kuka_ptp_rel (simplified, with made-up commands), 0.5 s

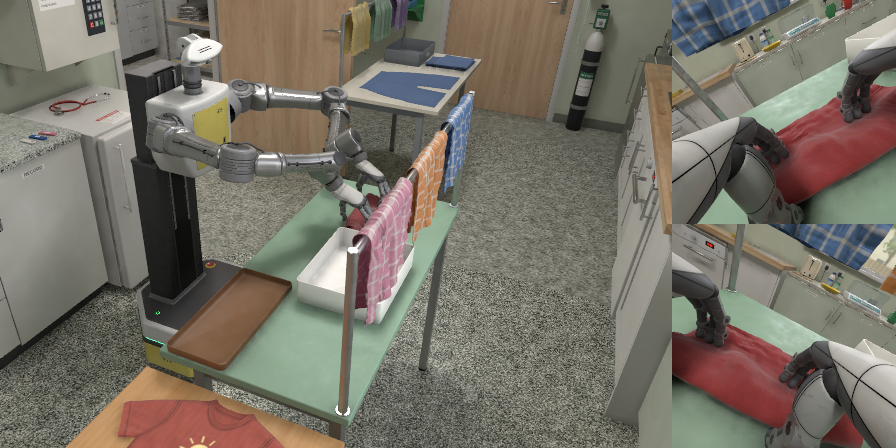R joints 88 42 -86 86 -120 55 -101, 710 -26 838, 4 18 -98, 100 -1 3, 63, tips 12 11 134, 25 90 135, 7 91 135, -11 92 131. L joints 72 53 -78 109 43 -62 88, 709 116 838, 3 -18 -98, -100 0 -3, 64, tips 12 -11 134, 25 -90 135, 6 -91 135, -11 -91 131. Torso joints 594. Base. Camera 1291 -1656 1847, -32 80 -51, 92 39 4

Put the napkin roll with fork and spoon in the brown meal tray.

R: GRIP(47.1)
R: SET_thumb({thumb_x 1.1, thumb_y 5.5, thumb_z 0.0})
R: SET_index({index_x 0.0, index_y -7.7, index_z 0.0})
R: SET_middle({middle_x -0.1, middle_y -7.3, middle_z 0.1})
R: SET_ring({ring_x 0.1, ring_y -7.1, ring_z 0.0})
L: GRIP(48.2)
L: SET_thumb({thumb_x 0.9, thumb_y -5.3, thumb_z 0.0})
L: SET_index({index_x 0.0, index_y 7.4, index_z 0.0})
L: SET_middle({middle_x -0.1, middle_y 7.3, middle_z 0.1})
L: SET_ring({ring_x 0.1, ring_y 7.4, ring_z 0.0})
